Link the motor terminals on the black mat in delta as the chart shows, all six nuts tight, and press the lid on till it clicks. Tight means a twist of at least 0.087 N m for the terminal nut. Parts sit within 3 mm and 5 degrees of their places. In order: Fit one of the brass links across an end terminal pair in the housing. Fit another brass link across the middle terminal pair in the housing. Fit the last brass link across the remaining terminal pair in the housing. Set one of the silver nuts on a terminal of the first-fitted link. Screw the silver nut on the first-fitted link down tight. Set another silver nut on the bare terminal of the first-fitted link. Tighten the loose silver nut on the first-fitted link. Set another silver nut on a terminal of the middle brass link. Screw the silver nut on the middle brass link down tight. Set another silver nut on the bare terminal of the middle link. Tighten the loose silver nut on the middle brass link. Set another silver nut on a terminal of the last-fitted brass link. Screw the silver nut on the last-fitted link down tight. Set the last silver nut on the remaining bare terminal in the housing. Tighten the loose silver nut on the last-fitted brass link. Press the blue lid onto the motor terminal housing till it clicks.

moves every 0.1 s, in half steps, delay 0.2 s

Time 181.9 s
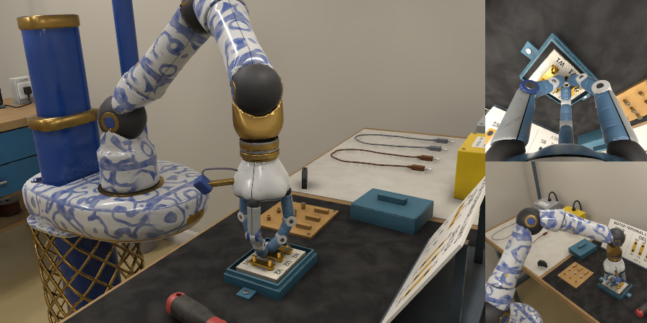C518 R504588417501600500534500594006t500489646i510505646m490505646e482495490

Ri501501500m499500500
Rt500498500i501501500m498501500
Ri502501500
hold
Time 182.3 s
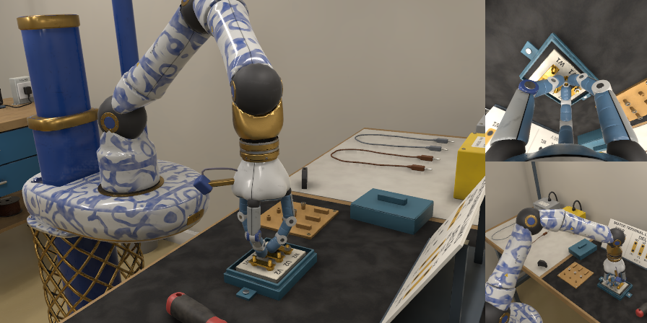C518 R504588417501600500534500594008t500488646i511506647m490506645e482495490

R500498500m497502501
R500492500
R498490500
R498492500t500499500i500501500
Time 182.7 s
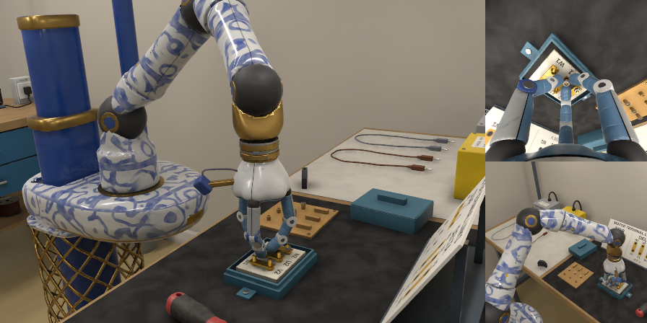C518 R503588417500600500534500594011t500487646i513507647m488507645e481495490

Rt500498501i501501500
Rm499500501
hold
R500500500500504500500t500505500i496498500m503498501
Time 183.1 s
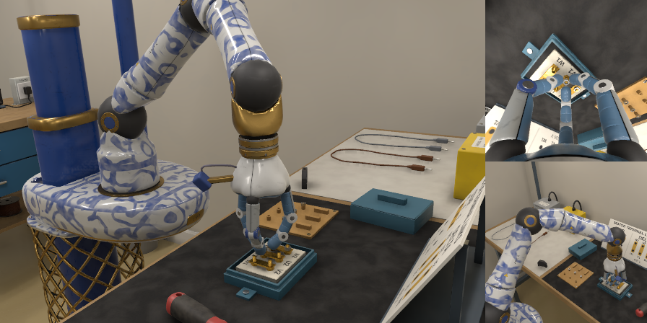C518 R503587417500600500534500594015t500485647i514508647m487508646e481494490

R502500500500514500500m504498500
R502500500500516500500t500506500i495498500m505498500
R502502500t500505500i495497500m505497500
R500504500500510500500t500500499i498498500m505497500
R500506500500524500500t500502499i498499499m502499499
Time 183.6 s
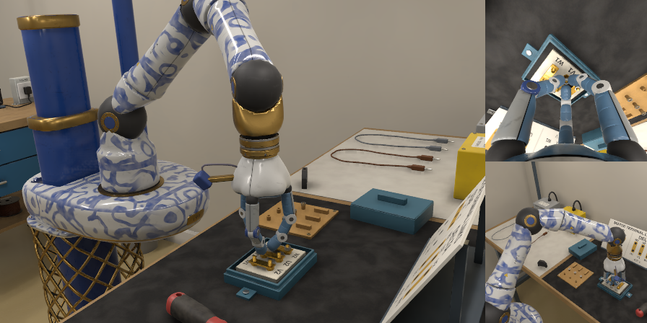C518 R504587417500600500540500591007t500489647i510506647m490506647e482495490

R500508500502550500500t500506497i494496496m505497496
R500508500502582500500t500508497i491496495m507496495e524520510
R500506502500602500500e530524516
R502506502500610500500
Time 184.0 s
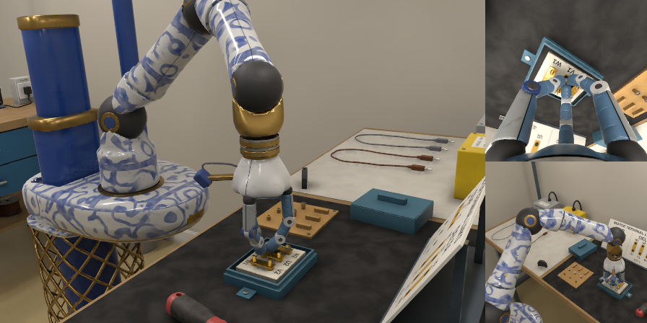C518 R504587417500600500557500582004t500490647i510505647m492505647e483496490

R500508502500612500500e528528512
R502510500502614500500e530532512
R502510500502614500500t500504498i494496497m506496497e530532510
R502510500500612498500t500505498i493496496m507496496e528530510
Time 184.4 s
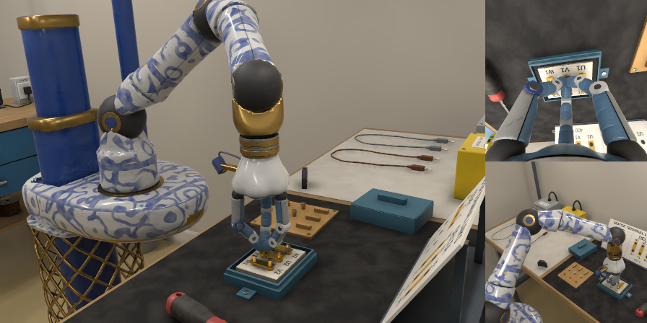C518 R503587417500600499599500511000t500494645i506504645m494504645e490502494

R502510500500612500500t500506497i492495495m508495495e526532510
R502510502500612500500i491495495m509494495e524532508
R502510502500612500500e522532508
R502510502500614498500e522532506
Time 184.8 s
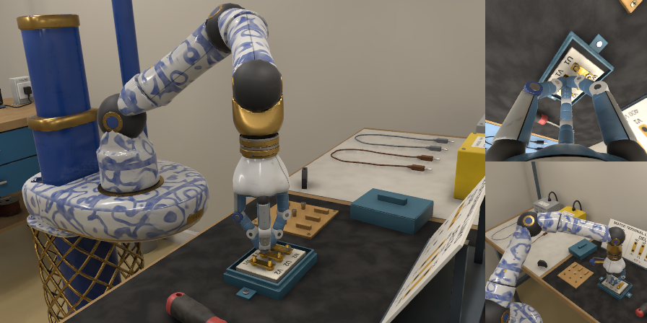C518 R503587417500600500577500436000t500494645i507504645m494504645e495507496

R502510500500612498500e520532504
R502510500500612498500e520532504
R502510502502612500500e518532504
R502510502502612500500e518532502
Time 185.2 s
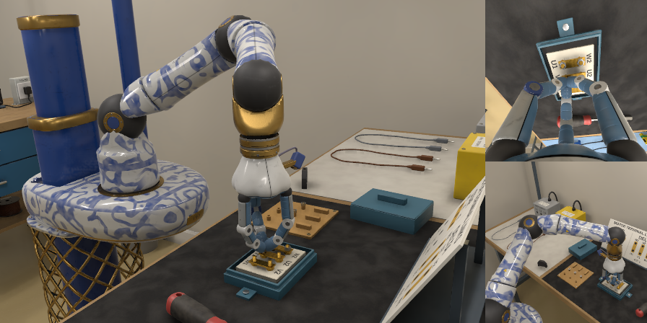C518 R503587417500600499507499400000t500494645i507504645m494504645e498513498

R502510502500614500500e516530504
R502510502500614500500e514528504
R502510502500612498500e514530502
R502510500500612498500e514530502
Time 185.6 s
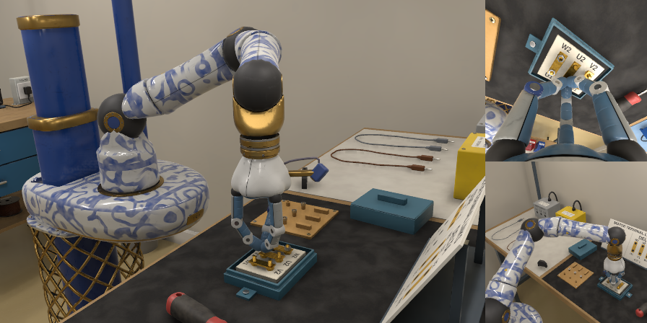C518 R503587417500600500433499426000t500495645i507504645m494504645e501519498

R502512500500612500500e512530500
R502512500502612500500e510528500
R502512500500614500500e510528500
R502512502500612500500e510528500
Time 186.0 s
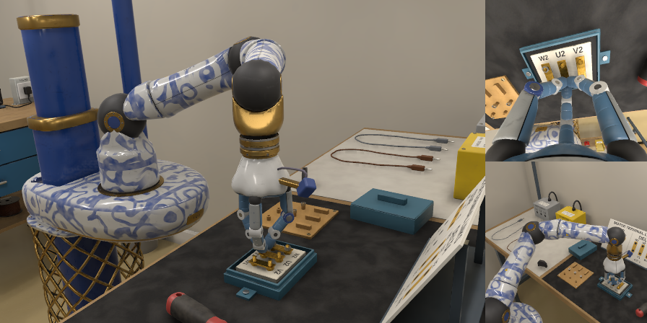C518 R503587417500600500400500496000t500494645i507504645m494505645e503524498

R502512502500612500500e508524498
R502512502502612498500e508526498
R502512500500588498500
R502512500500546500500
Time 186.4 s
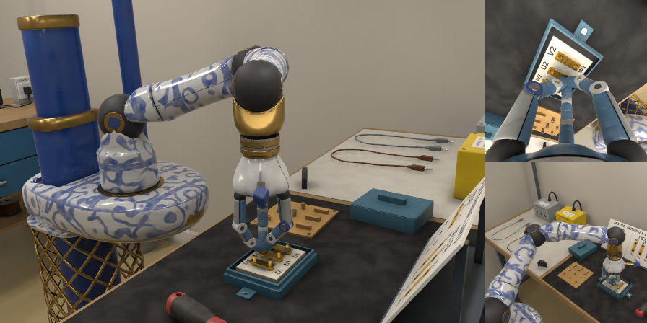C518 R503587417500600500428500569000t500494645i507504645m494504645e505528498

hold
R502512500502502500500
hold
R502510502t500505497i492495495m507495495
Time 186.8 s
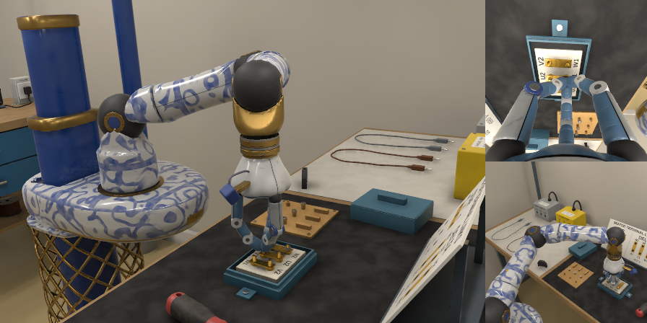C518 R503587417500600499452501588000t500494645i507504645m494504645e505529498

R502506502t500499499i498499498m501498498
R502504500500494500500t500493501i504503501m495502501
R500502500500482500500t500491502i506504502m493503502
R500500500502456500500t500491502i507504502m493504502
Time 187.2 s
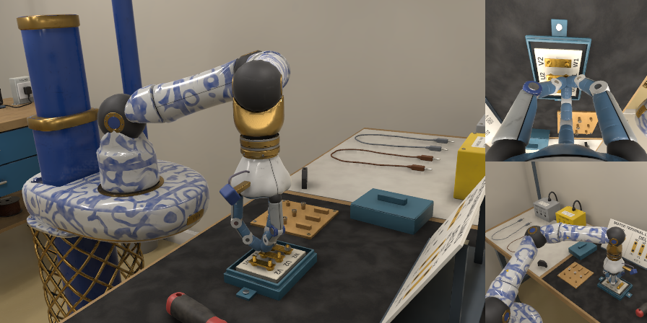C518 R504587417500600500451500587001t500492645i508504645m493504645e505529498

R500500500502422500500t500496501i506504502e496488500
R500500500500396500500t500499500i502502500m498501500
R500500500500386500500i500500499e494482502
R498498500500386500500i499499500
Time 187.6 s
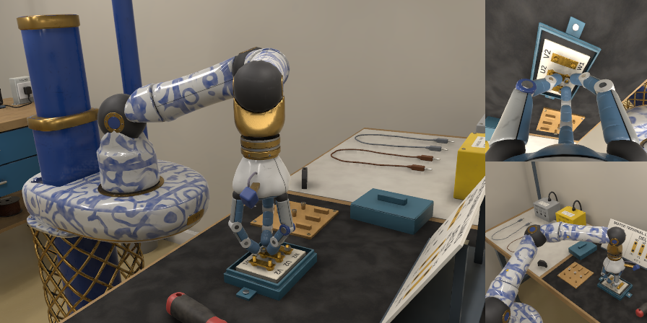C518 R504587417500600500415500553016t500484647i514508647m487508647e504526498

R500500500500388500500e492478502
R500498500500388500500
R500500500500386500500e492480500
R498500500500386500500
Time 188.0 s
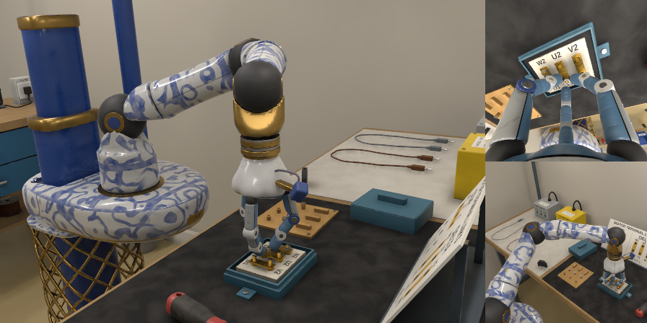C518 R504587417500600500403500474015t500484647i514508647m487508647e503521498

R500500500500388500500
R500498500500386500500e486472498
R500498500500386500500
R500500500500388500500e486476496
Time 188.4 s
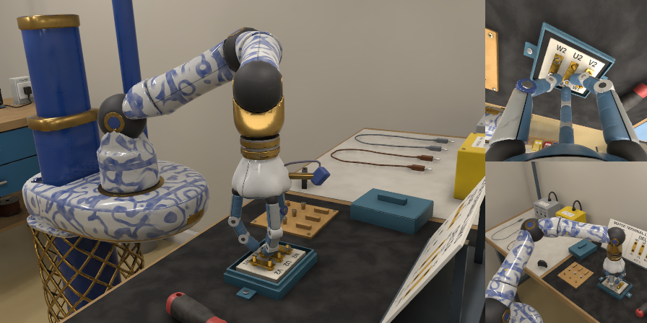C518 R504587417500600500453500412015t500484647i513508647m487508647e500516498

R500500500500388500500
R500500500500388502500e484474494
R500498500500386502500
R500500500500386500500e482474492
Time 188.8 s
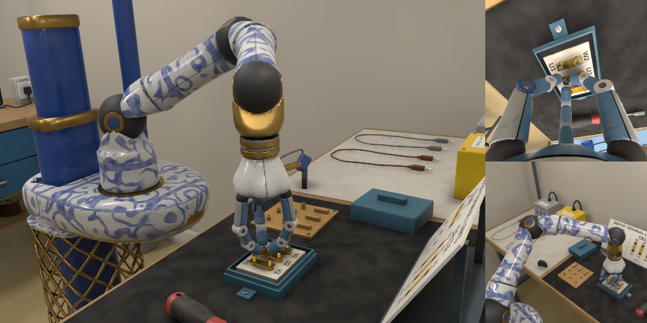C518 R504587417500600500532500405015t500484647i513508647m487508647e497510497

R500500500500386500500
R500500500500386500500e478474492
R500498500500386500500
R498498500500388500500e478476490
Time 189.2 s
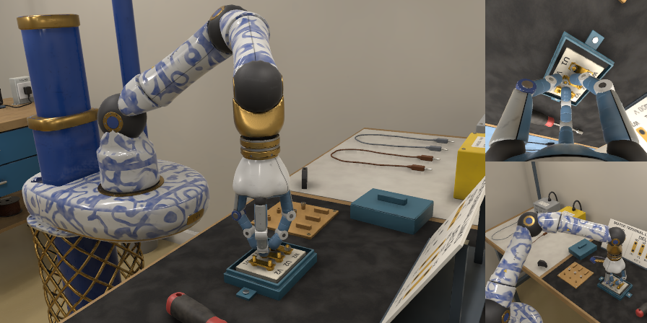C518 R504587417500600500591500459015t500484647i513508647m487508647e492504495

R500498500500386502500
R500500500500386502500
R500500498500386500500e474478488
R498500500500388500500
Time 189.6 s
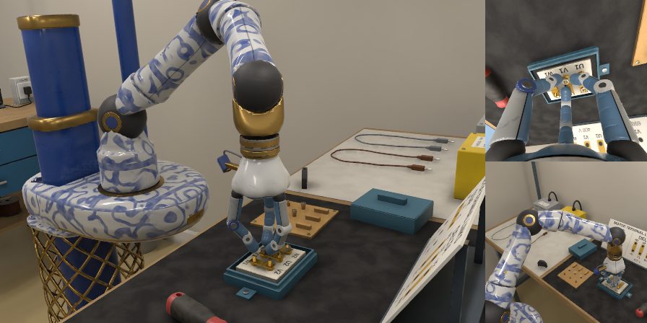C518 R504587417500600500592500539015t500484647i513508647m487508647e487499493

R500500500500388500500
R500500500500412500500e480484490
R500500500500454500500
hold
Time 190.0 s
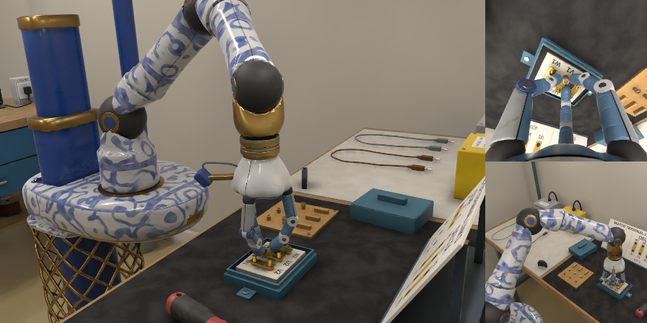C518 R503587417500600500546500589015t500484647i513508647m487508647e483496490

hold
R500500500500500500500
R500500500
hold
Rt500505500i495497500m504498500
R498498500500496500500
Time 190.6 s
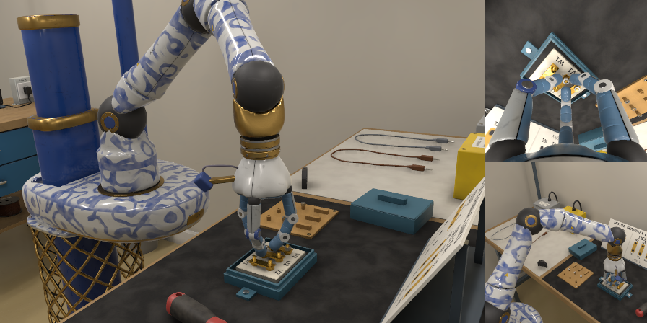C518 R504587417500600500535500594015t500484647i513508647m487508647e482495490

R498500500t500505500i495497500m504498500
R498502500t500505500i494497499m505497500
R500504500500508500500t500505500i499499499
R500506500500522500500t500502499i496498498m502499499
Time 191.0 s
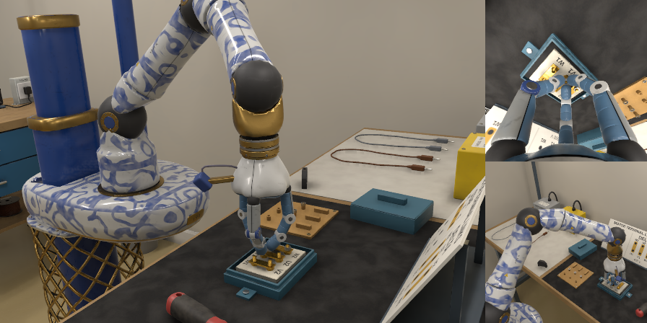C518 R503587417500600500533500594005t500490647i509505648m490506647e481495490

R500508500500550500500t500505496i492495495m506496495
R500508500500584500500i491495495m507495495e524520512
R500506500500606500500e530526516
R500506500500614500500
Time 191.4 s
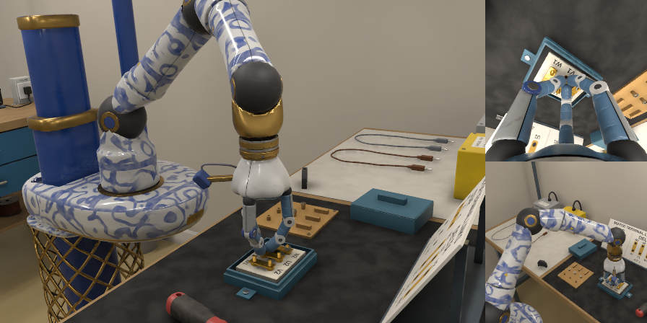C518 R503587417500600500563500577003t500491646i508505647m492505646e484496491

R500508500500614500500t500503499
R500508500500614500500e530530512
R500510498502616500500e532534512
R500510500502616500500t500503499i492496496m506496496e530534510
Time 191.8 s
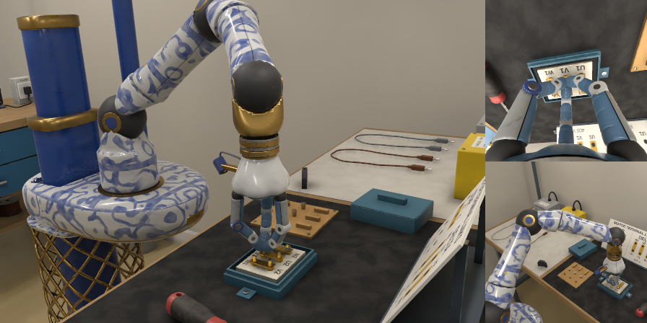C518 R503587417500600500600500508000t500494644i507503645m493504645e489501494

R500510500500616500500t500504498i491495495m507495495e526530510
R500510500500614500500i490495494m508495495e526532510
R498510500500616500500e524532508
R498510500500616500500e524534506
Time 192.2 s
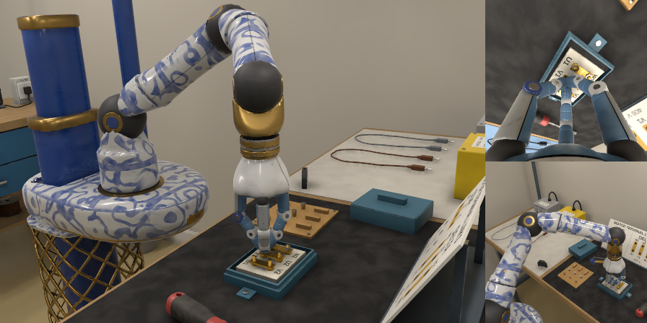C518 R504587417500600500574500433000t500494644i506503645m493504645e494507496

R498510500500614500500e522534506
R500510500500614500500t500504498e520534504
R500510500500614500500e518532504
R500510502500616500500e518532504
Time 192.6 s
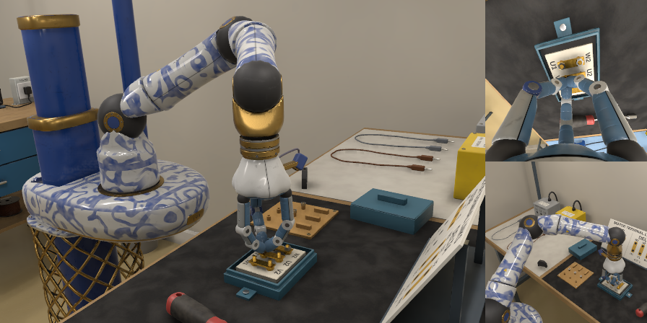C518 R503587417500600500502500400000t500494644i507503645m494504645e498513497

R500510502500616500500e518532504
R500510502500614500500e516532502
R500510502500614500500e514530502
R500510502502616498500e514532500
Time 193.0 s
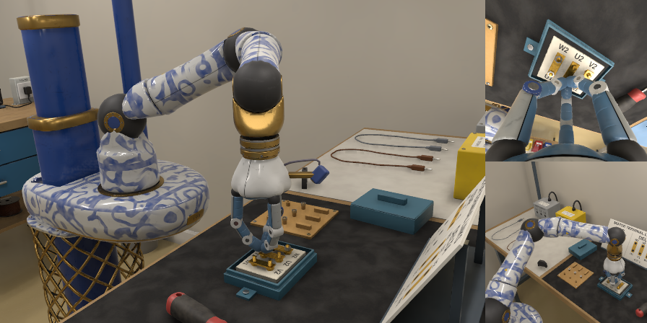C518 R503587417500600499428499431000t500494644i507503645m494504645e501519498

R500510502502614498500e512530500
R500510502500614500500e512530500
R500510502500614502500e510528502
R500510502500616500500e510528500
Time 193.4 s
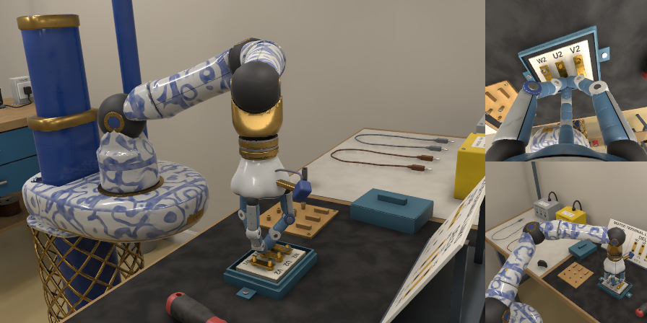C518 R503587417500600500400500505000t500494644i507503645m494504645e504524498

R500510500502616500500e508526498
R502510500502614500500e508526498
R502510500500590500500e506520498
R500510502500548500500e504512502
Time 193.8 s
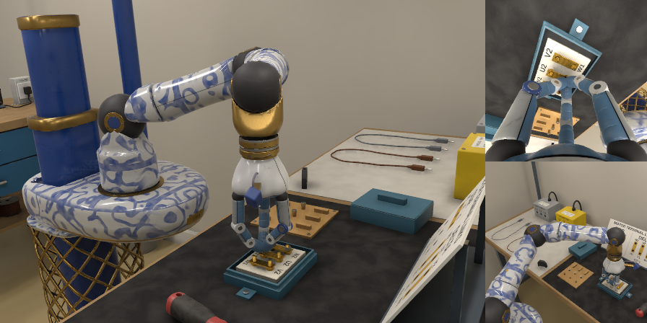C518 R503587417500600500435500576000t500494644i506504645m494504645e505528498

hold
R502510500
hold
R502508500t500503499i492495496m507496496
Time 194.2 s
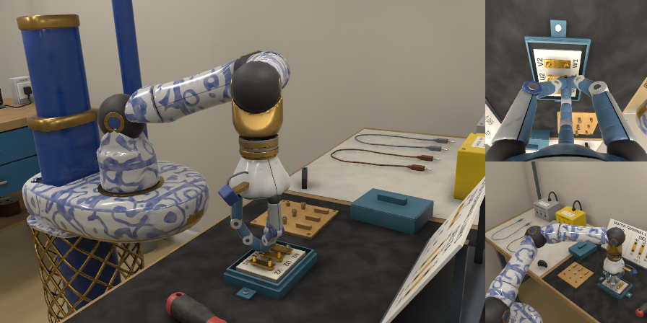C518 R503587417500600500453500588000t500494644i506504645m494504645e505529498

R502506500t500498501i498499499m501499499
R502502500502494500500t500493502i505503501m495502501
R502502500500482500500t500491502i507504501m493503501
R500500500500456500500t500490503i508505502m494503502
R500498502500420500500i507504501e496486500
R500498500500396500500t500499501i503501501
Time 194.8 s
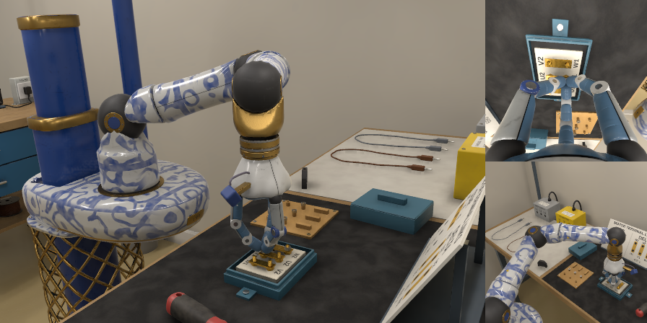C518 R503587417500600500445500583009t500487646i510506646m489506646e505528498

R500500500500388500500t500501500i500499500e494482500
R500500500500388500500i499499500
R500500500500388500500e492478500
R500498500500386500500
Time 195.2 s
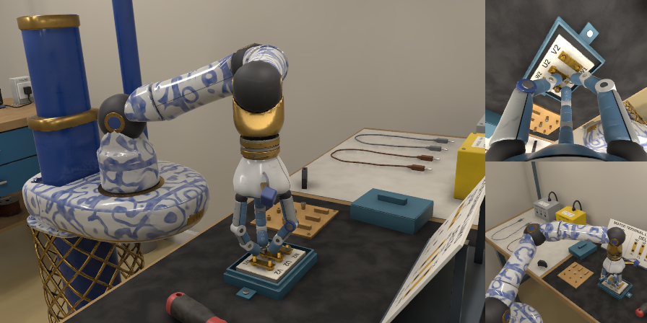C518 R503587417500600500403500525015t500484647i514508647m487508647e504524498

R498500500500386500500e492480500
R498500500500386500500
R500500498500386500500
R500498500500388500500e488476498
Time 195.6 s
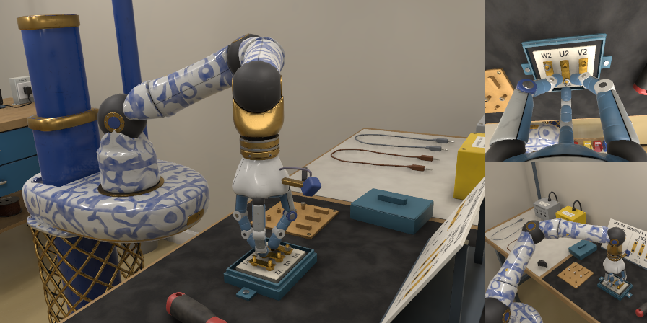C518 R503587417500600500416500446015t500485647i514508647m487508647e502519498

R500498500500388500500
R502500500500386500500
R500500500500386502500e484474496
R500500500500388502500
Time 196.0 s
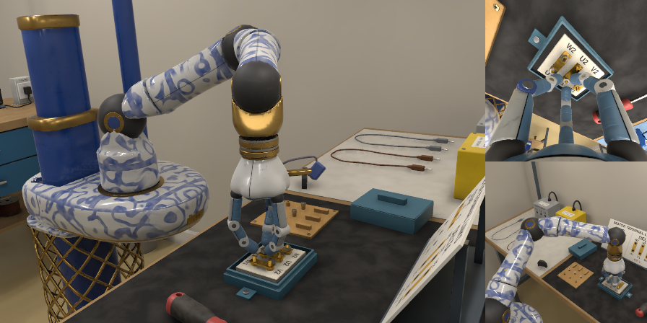C518 R503587417500600500481500402015t500485647i514508647m487508647e498513497

R500500500500386500500e484474496
R498498500500386500500
R500500500500386500500e480472494
R500500500500388500500
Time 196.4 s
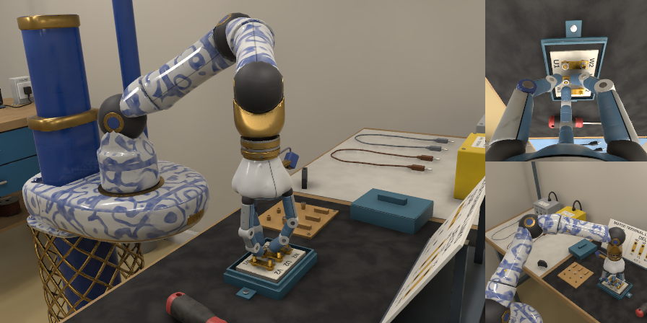C518 R503587417500600500559500419015t500485647i514508647m487508647e495507496

R500500500500388500500e478476490
R500498500500388500500
R500498500500386502500
R498498500500386502500e476476488
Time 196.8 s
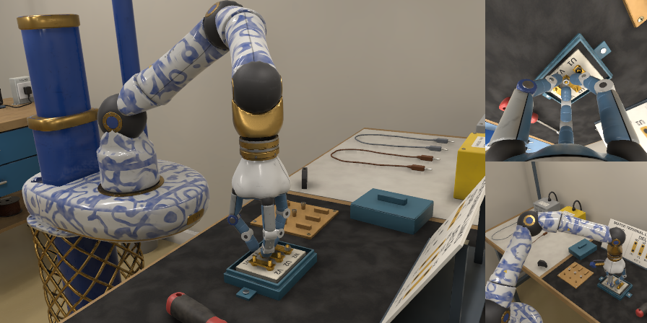C518 R503587417500600500599500487015t500485647i514508647m487508647e490502494

R500500500500388500500
R500500500500388500500e476480488
R500500498500386500500
R500500500500410500500
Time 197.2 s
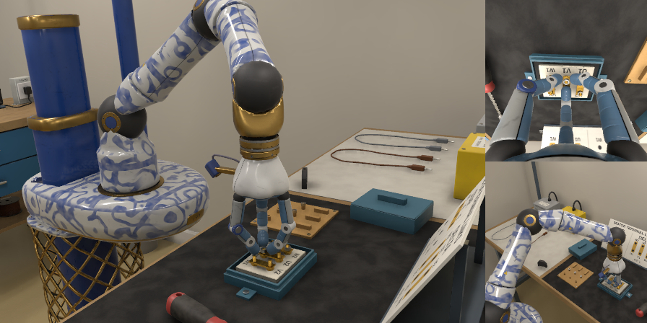C518 R503587417500600500583500556015t500485647i514508647m487508647e486498492

R500500500500454500500
hold
R500500500
hold
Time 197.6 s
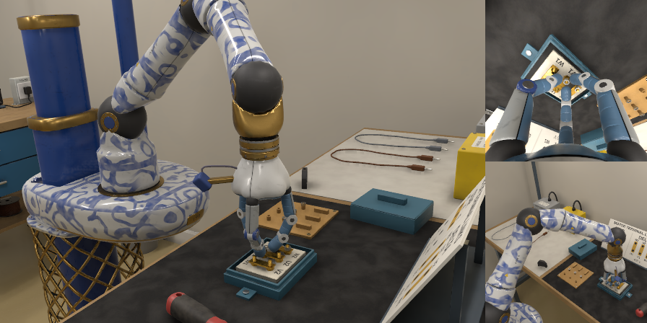C518 R503587417500600500536500593015t500485647i514508647m487508647e481495489

R500500500500502500500t500506500i496498500m505497500
R500500500500506500500
R500500500500506500500t500506500i495498500m505497500
R500502500t500506500i495497500m506497500
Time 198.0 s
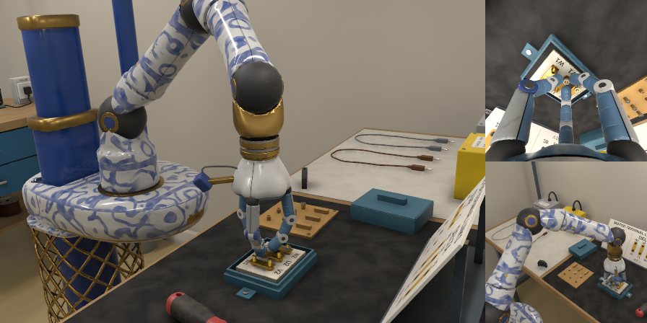C518 R503587417500600500537500593008t500489647i511506647m490506647e481495489

R500504500500510500500t500501499i495497500m501499499
R500508502500524500500t500504498i496498498m505497497e512510506
R500510502500550500500t500507496i492496495m509494494e520516510
R500508500500582500500e524520512
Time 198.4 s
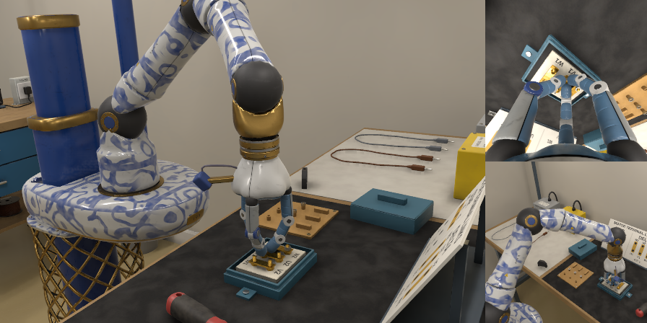C518 R503588417500600500546500589005t500490647i510505648m491506648e482495490

R500506500500604500500e526522512
R500506502500612500500m508495496
R500506502500614500500e528526512
R500506502502612500500
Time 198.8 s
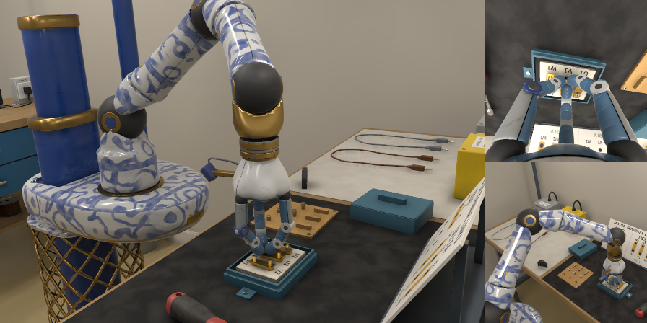C518 R503588417500600499591500541004t500491647i509505647m492505647e487499493

R502508500502614500500e530532510
R502508500500614498500e528532510
R502508502500614500500e526532512
R502508502500612500500e524532510
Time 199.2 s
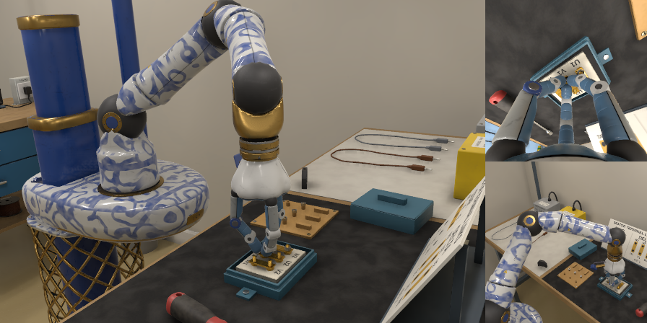C518 R503588417500600500593500463004t500491647i509505647m492506647e492505495

R502508500500612500500m507494496e524532508
R502508500500614498500e522532506
R502508500500614498500e520532504
R500506500500614500500e520532504
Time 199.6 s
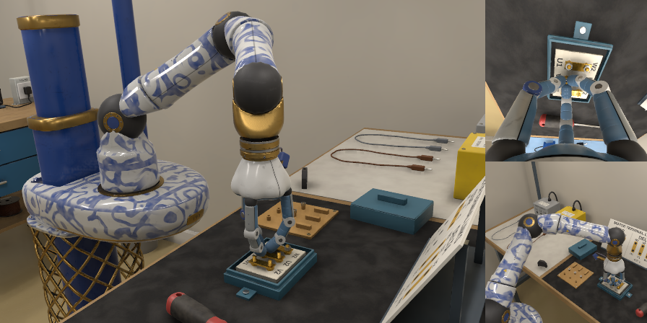C518 R503588417500600499547500412004t500491647i509505647m492505647e496509497

R500506500502614500500
R500508500500612500500e516530502
R500508500500612500500e516532504
R502508500500614500500e516532504
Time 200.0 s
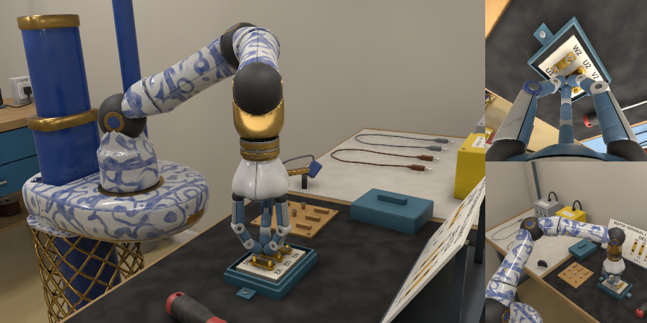C518 R503588417500600500459500409004t500490647i509505647m491505647e500516498

R500508500500614498500e514530502
R500508500500612500500e512530502
R500508500500614500500e512530500
R500508500500614500500e512530500
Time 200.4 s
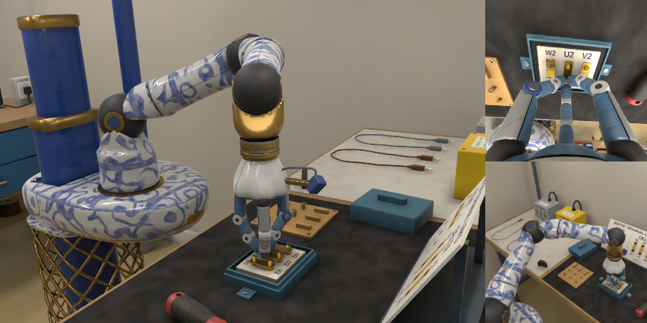C518 R503588417500600500406500466004t500491647i509505647m491505647e503522498

R500508498500614500500t500508496i490497495m506494496e510526500
R498508496500614500500t500510495i488494494m508495495e508524498
R496508492498614500500t500511494i485492492m507496495e508526498
R494508490498616500500e506524494
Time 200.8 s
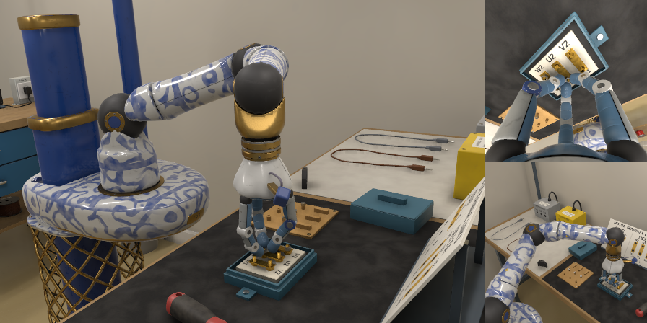C518 R504588419500600501410500544006t500489648i517506649m497502644e505526499

R490508486500594502500t500512494i477494491m505496497e504522492
R486508486500550502500
R496510496500516500500t500504498i487497494m504496498
Rt500505498i491497496m508496496
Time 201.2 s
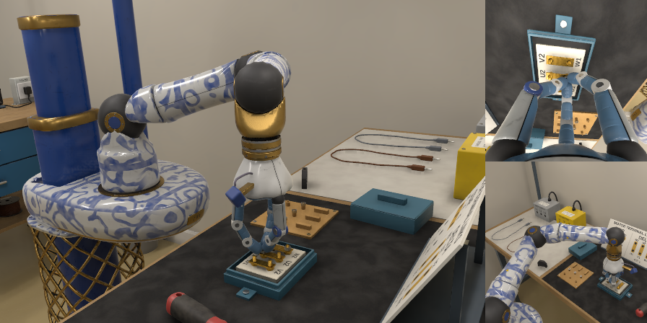C518 R504587417500600500451500587000t500495645i508503645m495503645e505529498

Rt500506497i491497495m508495495
R498510498t500504498i492497496m507496496
R498506498t500499499i497500498m501499499
R498504498500494500500t500493501i504503501m494503501
R500504498500484500500t500491502i507505502m492504502
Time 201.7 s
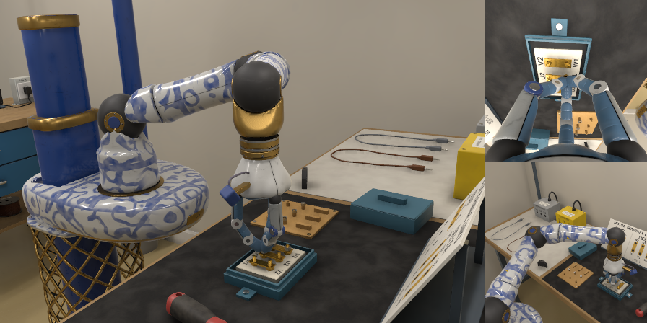C518 R503587417500600500452500588000t500494645i507503645m495504645e505529498

R500502500500456500500t500491502m491504503
R500500500500422502500t500494501i506504501m494503502e496486500
R500498500500398502500t500498500i502501500m498501500e496486502
R500500500500388500500
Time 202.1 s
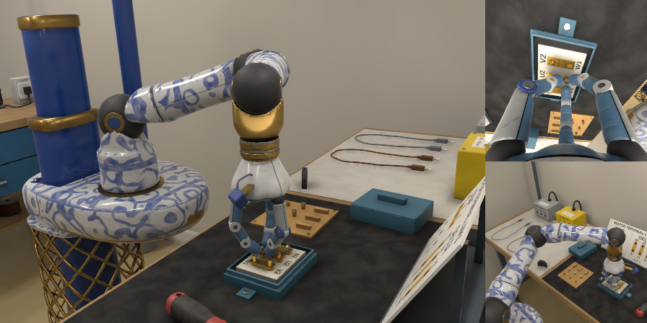C518 R503588417500600500427500569015t500484647i513508647m487508647e505528498

R500498500500386500500t500501500e492478500
R498498500500388500500i499500500
R500500500500388500500e492478500
R498500500500386500500
